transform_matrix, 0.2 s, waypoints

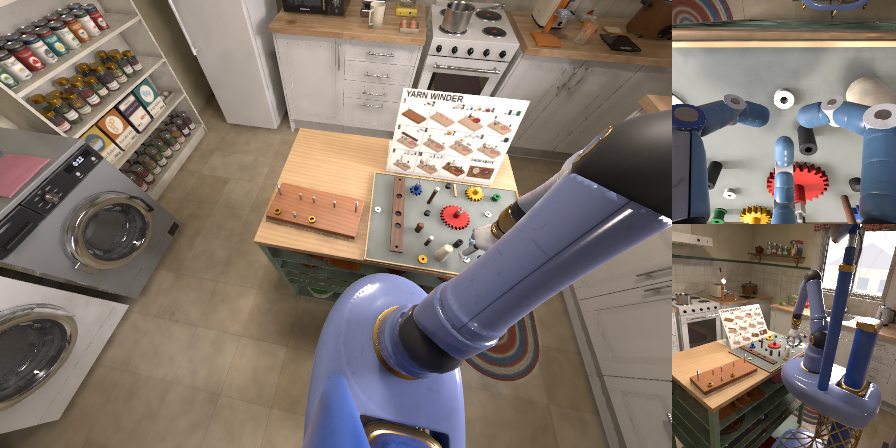R 345 -213 50, 0 0 -100, 50 87 0, 28, tips 0 -22 133, 19 11 132, -19 11 133. Base. Camera 6 162 712, 49 9 -87, 18 -98 0
matrix: -0.867 0.499 -0.002 0.345 0.499 0.867 -0.003 -0.213 0.000 -0.004 -1.000 0.050; gripper: 0.028; thumb: 0.000 -0.022 0.133; index: 0.019 0.011 0.132; middle: -0.019 0.011 0.133
base: 0.000 0.000 0.000

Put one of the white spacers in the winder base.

matrix: -0.871 0.491 -0.001 0.344 0.491 0.871 -0.004 -0.212 -0.002 -0.004 -1.000 0.047; gripper: 0.029; thumb: 0.000 -0.022 0.132; middle: -0.019 0.011 0.132
